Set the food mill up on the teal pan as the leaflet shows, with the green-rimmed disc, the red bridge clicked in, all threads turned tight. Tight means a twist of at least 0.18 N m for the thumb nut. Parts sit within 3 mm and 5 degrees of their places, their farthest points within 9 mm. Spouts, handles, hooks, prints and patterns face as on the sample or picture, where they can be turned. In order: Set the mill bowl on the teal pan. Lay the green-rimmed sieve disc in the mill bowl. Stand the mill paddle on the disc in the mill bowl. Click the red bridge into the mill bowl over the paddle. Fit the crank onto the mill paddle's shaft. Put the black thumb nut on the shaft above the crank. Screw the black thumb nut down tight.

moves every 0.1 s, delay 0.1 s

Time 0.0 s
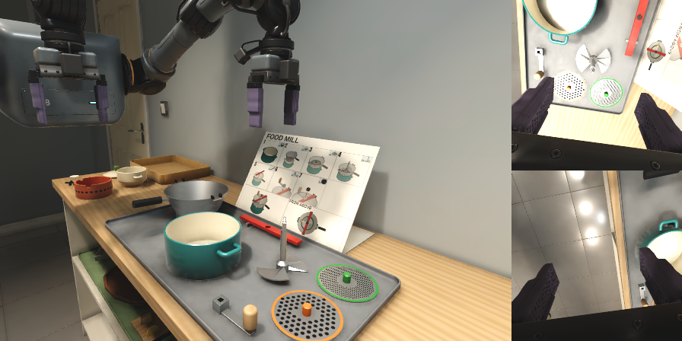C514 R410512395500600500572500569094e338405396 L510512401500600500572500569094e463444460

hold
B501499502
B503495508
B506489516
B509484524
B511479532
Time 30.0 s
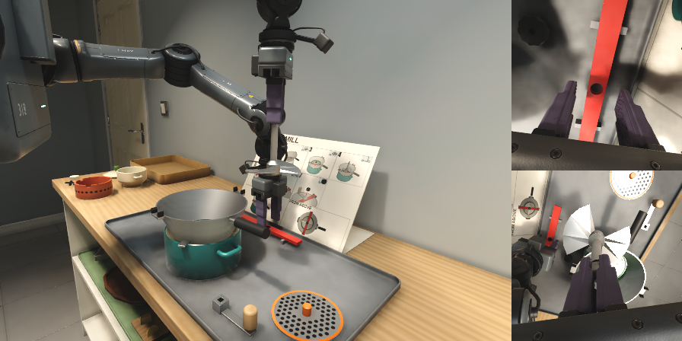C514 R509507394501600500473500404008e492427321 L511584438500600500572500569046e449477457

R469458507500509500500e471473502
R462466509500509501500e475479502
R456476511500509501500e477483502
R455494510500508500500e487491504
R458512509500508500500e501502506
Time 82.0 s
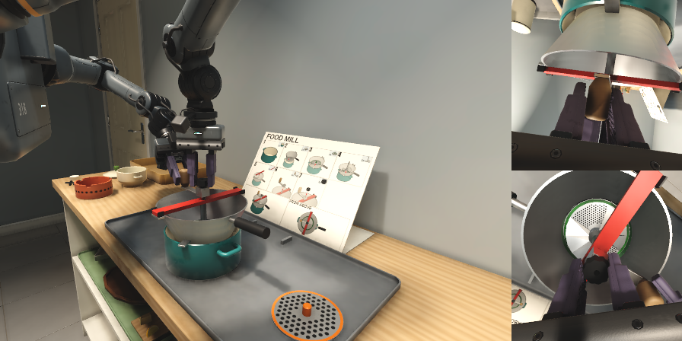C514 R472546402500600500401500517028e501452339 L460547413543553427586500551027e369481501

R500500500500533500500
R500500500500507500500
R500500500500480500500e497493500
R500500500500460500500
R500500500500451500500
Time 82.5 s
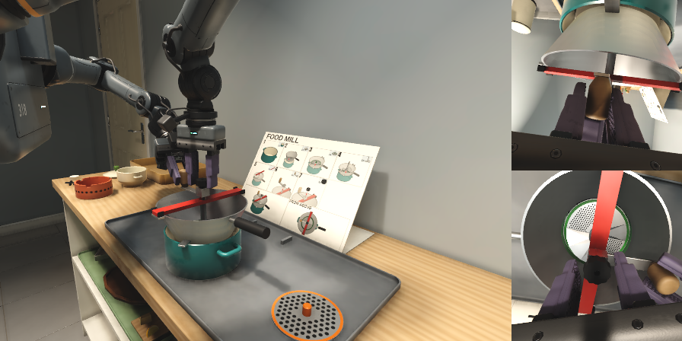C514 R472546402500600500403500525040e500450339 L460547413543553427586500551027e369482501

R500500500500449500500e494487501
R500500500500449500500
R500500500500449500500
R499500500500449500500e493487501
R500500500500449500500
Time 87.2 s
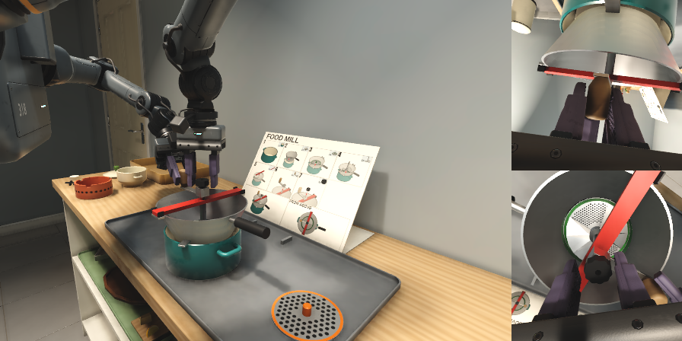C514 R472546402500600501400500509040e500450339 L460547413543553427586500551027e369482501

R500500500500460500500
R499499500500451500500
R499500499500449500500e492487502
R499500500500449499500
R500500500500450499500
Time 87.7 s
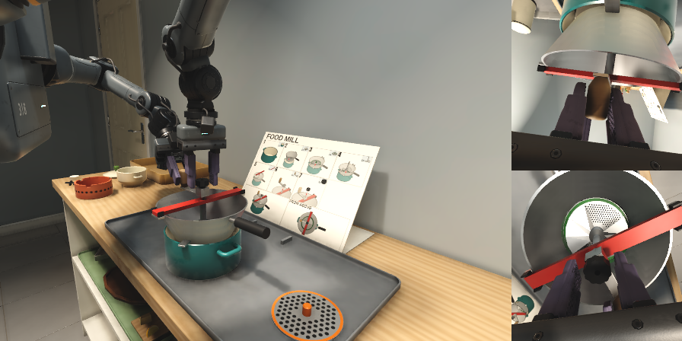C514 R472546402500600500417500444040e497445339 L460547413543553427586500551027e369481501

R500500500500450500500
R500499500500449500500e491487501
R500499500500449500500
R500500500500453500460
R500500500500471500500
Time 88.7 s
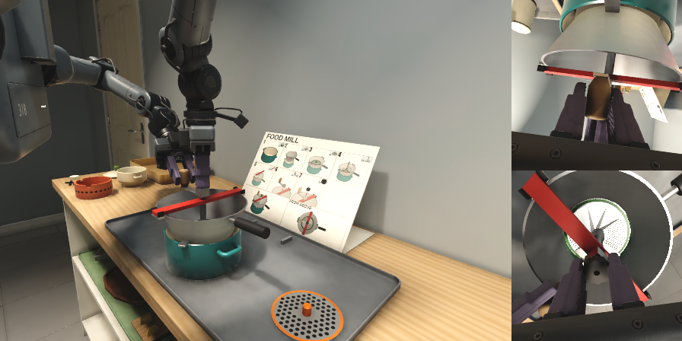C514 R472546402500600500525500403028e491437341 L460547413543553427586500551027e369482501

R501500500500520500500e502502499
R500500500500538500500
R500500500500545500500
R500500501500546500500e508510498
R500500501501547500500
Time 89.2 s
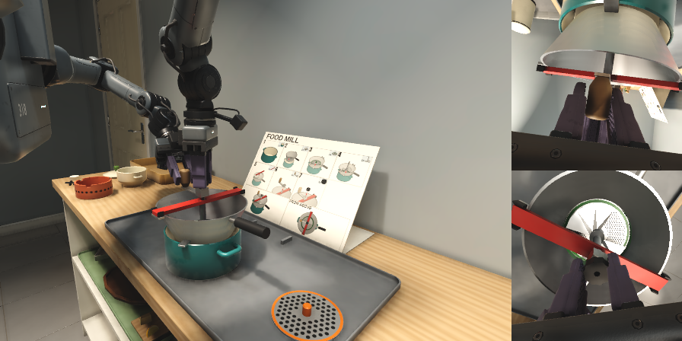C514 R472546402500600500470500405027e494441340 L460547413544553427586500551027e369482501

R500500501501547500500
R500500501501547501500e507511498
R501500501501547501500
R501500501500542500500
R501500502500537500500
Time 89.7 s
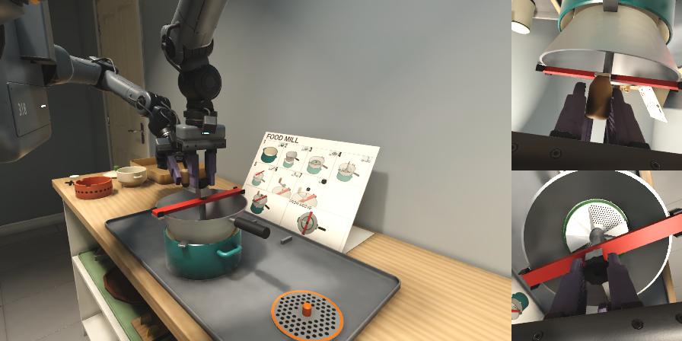C514 R472546402500600500411500454027e498446339 L460547413544553428586499551027e369481501

R501500501501528500500e503505499
R501500501501520500500
R501500501500511500500
hold
hold
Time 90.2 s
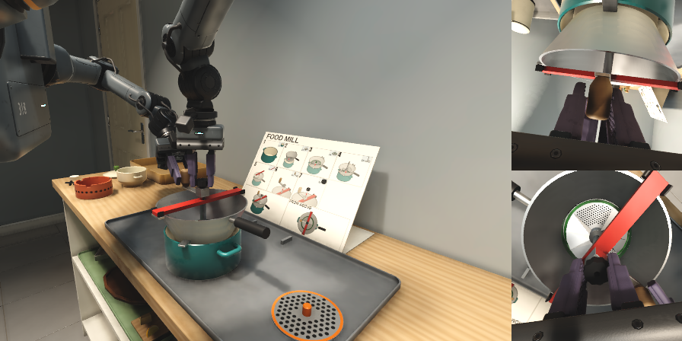C514 R472546402500600500400500497027e499448339 L460547413544553428586500552027e369481501

L500500500500500500500
hold
hold
hold
L500500500
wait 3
L500500500500500500513
R500500500501497500500 L499500499
R500500500501494500513 L497500498
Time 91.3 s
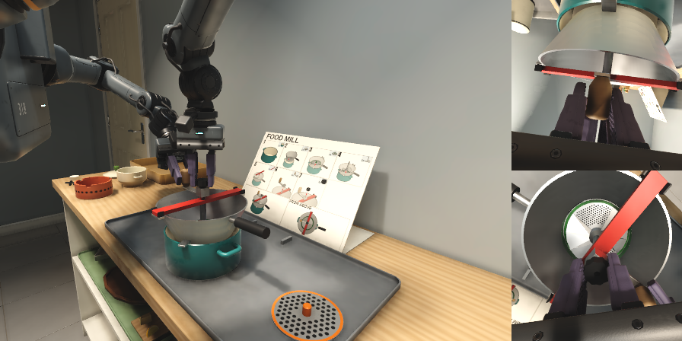C514 R472546402500600500400500496027e499449339 L460547413544553428586500552027e370481501

R500500500500495500500
hold
L501500500499501500500
R500499499 L500499500499501500520
R500494500 L497497504500500500500
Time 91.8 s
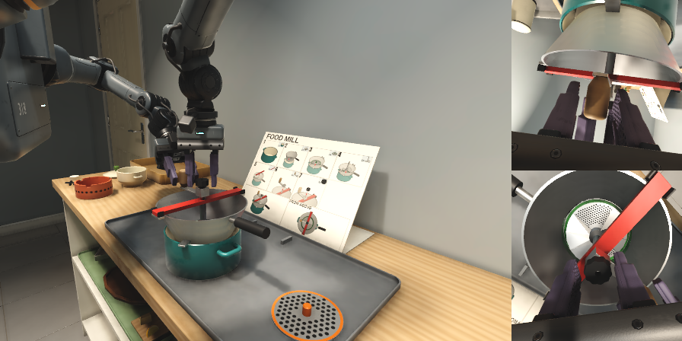C514 R472546402500600500400500492040e499448339 L460546413543553427586500551054e369482501

R499487500500500500520 L494493510
R499477500 L491488516
R500469500 L488485521
R500465500 L486483524
R500465500e491478491 L486483524
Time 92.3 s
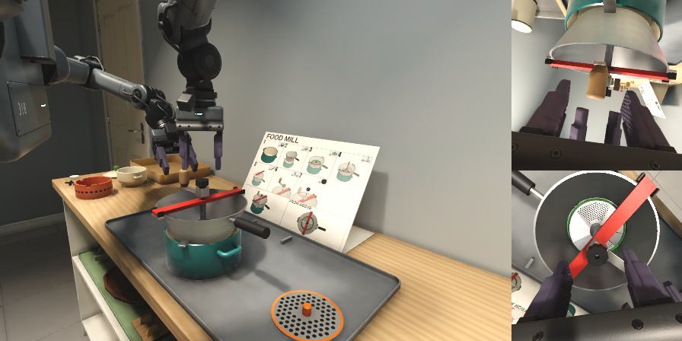C514 R472533402500600500400500492060e497441335 L454540422544553427586500551060e355481499

R500472500e488476492 L489486519
R500482500e488479494 L493491513
R500491500500500500500e493488497 L496496506
hold
hold
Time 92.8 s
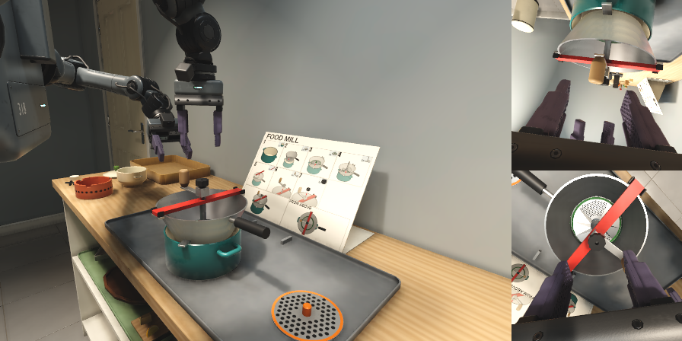C514 R472524402500600500400500492060e493433333 L451535428543553427586500551060e347482496

hold
hold
hold
hold
hold
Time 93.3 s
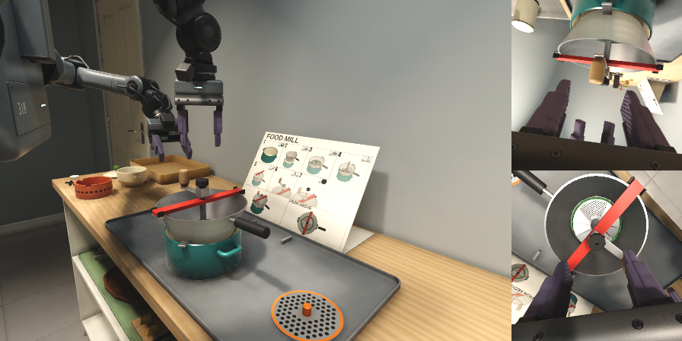C514 R472524402500600500400500492060e493433333 L451535428543553427586500551060e347482496

hold
hold
hold
hold
hold
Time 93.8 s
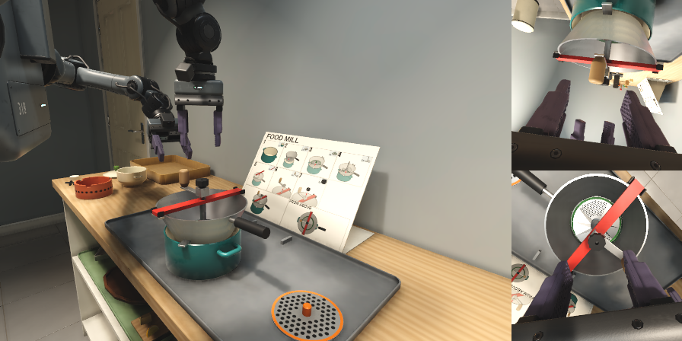C514 R472524402500600500400500492060e493433333 L451535428543553427586500551060e347482496

done
